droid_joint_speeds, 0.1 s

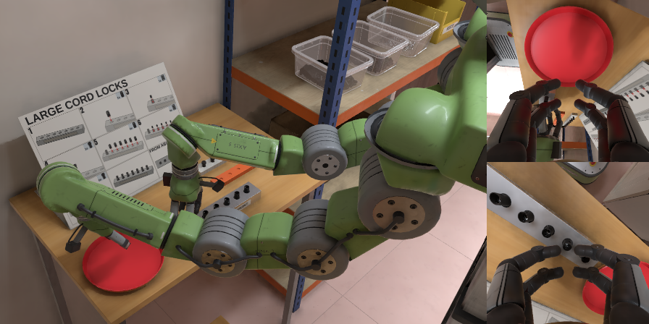R joints -35 42 13 47 134 128 53, 555 136 47, 0 0 -100, -45 89 0, 17, tips 18 -16 131, 18 16 131, -18 14 130, -18 -14 130. L joints 23 35 25 49 144 153 -73, 607 303 104, 3 -45 -89, 100 7 0, 21, tips 18 19 146, 18 -19 146, -18 -18 146, -18 19 147. Torso joints 676. Base. Camera -24 780 943, 42 -64 -64, -81 -58 4

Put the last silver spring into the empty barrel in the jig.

[0.10, -0.25, 0.29, 0.17, -0.23, 0.36, -0.33, 0.88, 0.000, 0.000, 0.000, 0.000, 0.000, 0.000, 0.000, 0.000, 0.000, 0.000, -0.003, 0.010, 0.00, 0.00, 0.00, 0.00, 0.00, 0.00, 0.00, 0.83, 0.000, 0.000, 0.000, 0.000, 0.000, 0.000, 0.000, 0.000, 0.000, 0.000, 0.000, 0.000, -0.001, 0.000, 0.000, 0.00]
